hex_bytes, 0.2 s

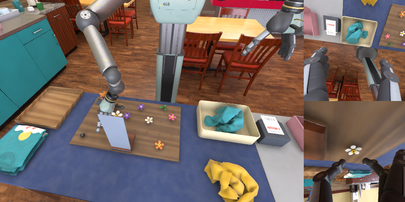R -293 652 486, -52 83 -22, 33 -4 -94, 43, tips 0 -31 145, 23 101 131, 0 29 147, -23 100 131. L 450 279 532, 0 100 0, -99 0 10, 126, tips 0 76 145, 23 -74 147, 0 -74 147, -23 -74 147. Base. Camera 718, 0 72 69, 100 0 0

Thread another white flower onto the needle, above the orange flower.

813803852800800800A99800800800800800800800800800800800800800800800800800800000800800800800800800800800800800800800800800800
